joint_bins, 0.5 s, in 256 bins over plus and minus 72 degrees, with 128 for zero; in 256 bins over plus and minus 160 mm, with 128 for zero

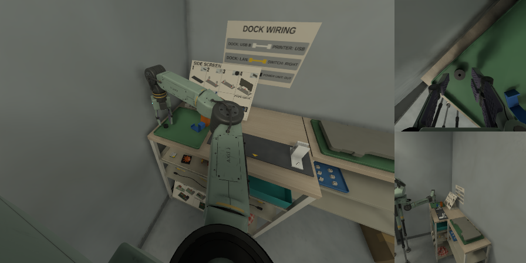R joints -8 100 -85 68 -83 98 30, 689 421 902, 0 1 -100, 73 -68 -1, 47. Torso joints 611. Base. Head 23 42. Camera 232 32 1347, 68 29 -67, 39 -92 0

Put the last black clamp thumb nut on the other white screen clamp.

129 125 126 131 126 125 129 77 128 128 128 128 128 128
